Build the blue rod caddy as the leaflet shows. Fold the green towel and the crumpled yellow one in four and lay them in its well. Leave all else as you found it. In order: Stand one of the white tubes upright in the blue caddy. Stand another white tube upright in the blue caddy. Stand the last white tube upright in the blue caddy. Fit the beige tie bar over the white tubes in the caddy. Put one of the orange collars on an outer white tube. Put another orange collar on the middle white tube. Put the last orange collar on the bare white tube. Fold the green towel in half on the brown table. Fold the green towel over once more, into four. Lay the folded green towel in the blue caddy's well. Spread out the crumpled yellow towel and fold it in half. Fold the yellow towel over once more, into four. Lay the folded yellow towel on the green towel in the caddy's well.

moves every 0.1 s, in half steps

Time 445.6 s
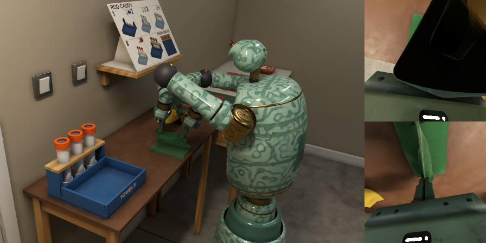C525 R483684611492600506470503405003e535629663 L510683599466593514534499594005e488592546

R478556440493496484500 L484556441490494476500
R484550441492496482500 L483552443487494477500
R491542445492496482500 L485548448489496478500
R496530457492496486500 L487536461494496483500
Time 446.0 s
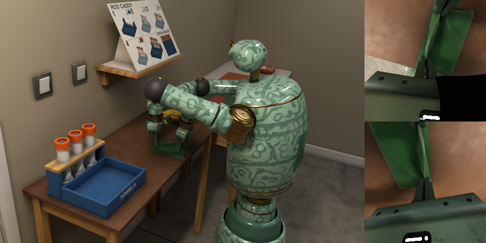C525 R479694599506600500474502404003e530635647 L506695588482598506531500595005e481603533

R500520470493498492524 L491524475494498490521
R500508484 L496510486
R499502490498500499522 L498502492498500499507
R497496489 L495494488
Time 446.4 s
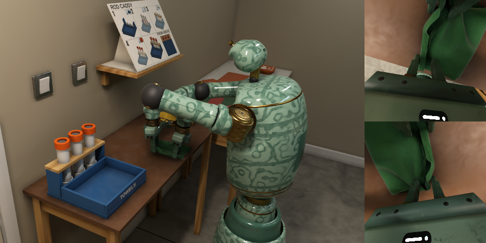C525 R479697595510599497474500403030e530637641 L504698584487599503530501595029e480605529

R494488485497500501508 L494488485497498501509
R494472485496500503500 L497472485496500503500
R498462492496502503506 L498458492496502503505
R510462515497506501500 L506458515497504501500
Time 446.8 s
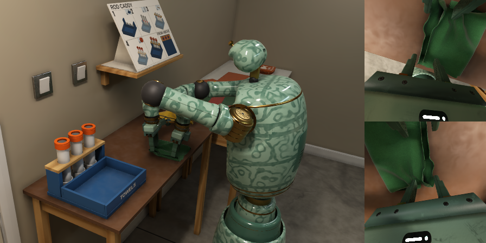C525 R478692592509599495474497403044e529634640 L503692581486599502531503595043e481601526

R522472544500510500500 L517470544498506499503
R532484570500512500500e518504588 L526482569500510500500
R541494584501514498500 L533494582502512501500
R542498585501516498500 L533498585503512499500
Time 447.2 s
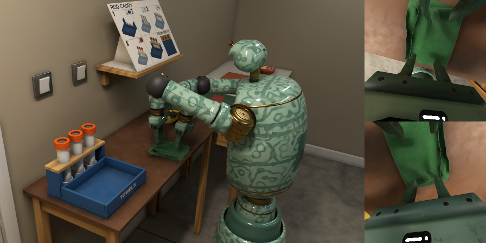C525 R484688605508599494466497406044e533634657 L508688594486599502537503593046e484598539

R538498576501516498503 L530498578503510499500
R528500557503512499500 L523498558503508499500
R521502537 L516500536503506499500
R509500516501502498500 L507500516
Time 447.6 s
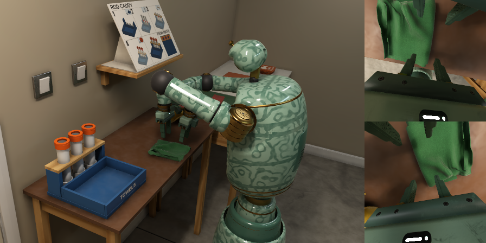C525 R490688618508600494458498409047e539634671 L513688607487599504542502591046e487599551

L503500504
hold
R503500499
hold
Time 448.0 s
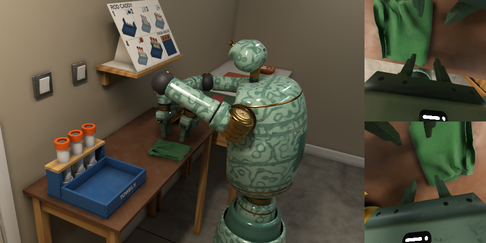C525 R491688619509599494457498410047e539634671 L513688608487599505543501590046e487599551

hold
hold
R495500488 L495500488
R489500474503500499497 L490500476503500499497
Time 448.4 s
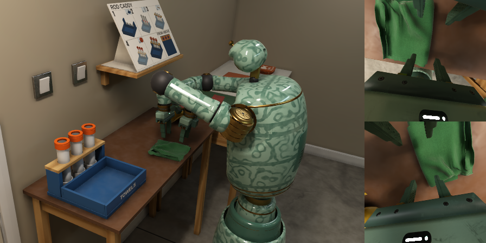C525 R490689617509599494457498410047e539634670 L513688607487599505543501590045e486599550

R481502451 L480502457504500497500e476512444
R473504433503500499500 L471504441506500497500e475516425
R468506421505500498500 L467506432506500497500e477512410
R469504419505500498500 L468506430506500497500e483516406
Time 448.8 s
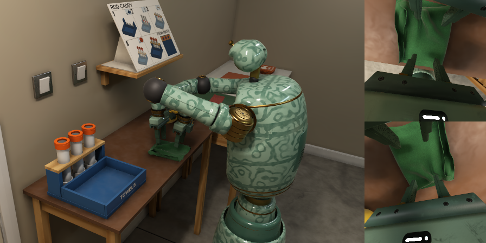C525 R484690603511599498457502410044e532633655 L506690594489599510543496590043e482601534

R470506422505500498500 L470506431506500497500e487522399
R471504429 L471504436505500498500
R478504445503500499500 L479504452503500499500
R485500465 L487502470503500499500
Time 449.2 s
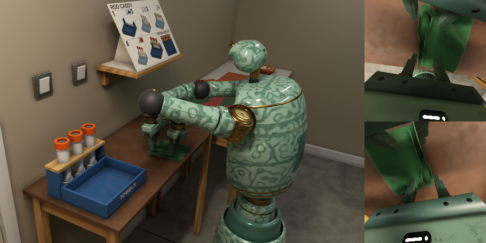C525 R478691589512599500457506410044e529633635 L501691582491599514543491590043e480606515

R495500484 L494502485
R498500495
hold
hold
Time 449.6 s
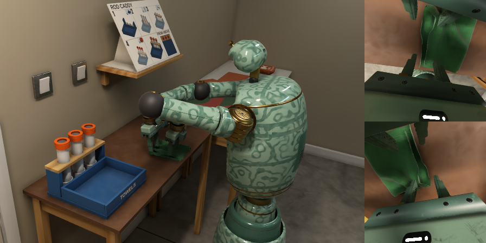C525 R478691588512599500457505410044e529633631 L500691581491599514543491590043e480606512

hold
R497510501 L500510500500500500495
R494524503 L501526498
R494536503 L502538496
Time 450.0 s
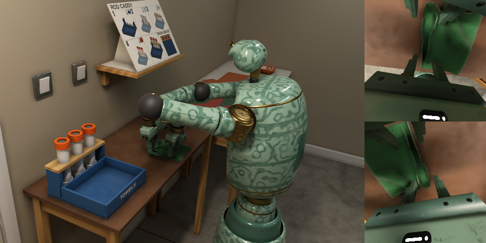C525 R477694588512599500457505410044e529634630 L500695580491599514543491590038e480608512

R494542503 L502544496
R496530503 L501534498
R500518500 L500520500
L500508500
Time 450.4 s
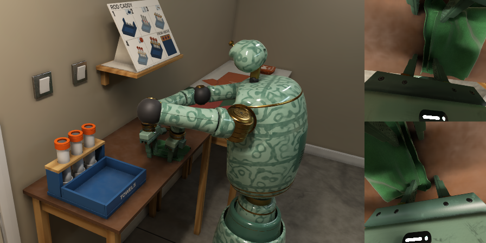C525 R476700589512599500457505410044e529637628 L500700580491599514543491590038e479613513

hold
hold
R501508503500500500488 L503510504501498498490
R503510506500500500477 L503510506501498498481
